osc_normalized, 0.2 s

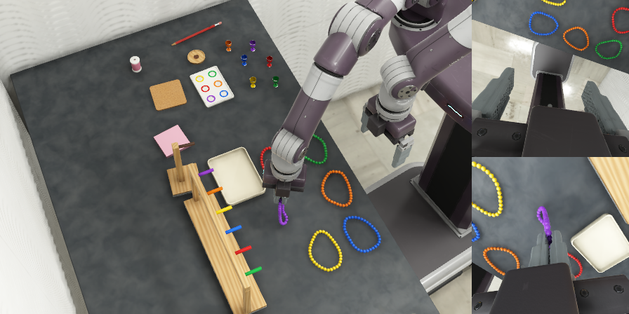R 548 -34 130, 6 -2 -100, 78 -63 6, 6. L 369 73 354, 0 0 -100, 0 -100 0, 94. Camera 1017 590 1579, -26 -46 -85, -85 53 -3

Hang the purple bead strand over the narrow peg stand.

[0.026, -0.162, 0.225, -0.033, -0.062, 0.116, 1.00, -0.001, 0.003, 0.000, 0.000, 0.000, 0.000, -1.00]
